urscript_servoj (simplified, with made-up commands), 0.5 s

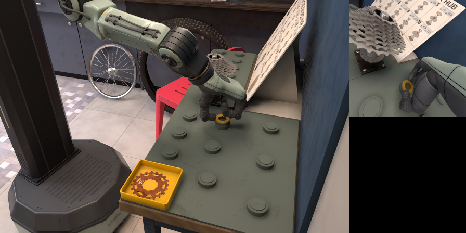R joints 8 37 51 30 -65 -58, 764 9 20, 0 0 -100, 74 67 0, 19, tips 22 29 130, 23 81 131, 8 53 82, -13 48 73. Torso joints 697. Camera 1033 -659 530, -44 69 -57, 85 52 -3
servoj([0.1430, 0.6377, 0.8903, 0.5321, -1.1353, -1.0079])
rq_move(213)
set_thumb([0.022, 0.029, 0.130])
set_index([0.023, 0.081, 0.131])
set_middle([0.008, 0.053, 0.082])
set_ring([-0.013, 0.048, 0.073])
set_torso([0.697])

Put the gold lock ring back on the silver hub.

servoj([0.1433, 0.6324, 0.9824, 0.5333, -1.2361, -1.0090])
rq_move(246)
set_thumb([0.023, 0.044, 0.123])
set_index([0.026, 0.065, 0.124])
set_middle([0.008, 0.054, 0.076])
set_ring([-0.013, 0.050, 0.068])
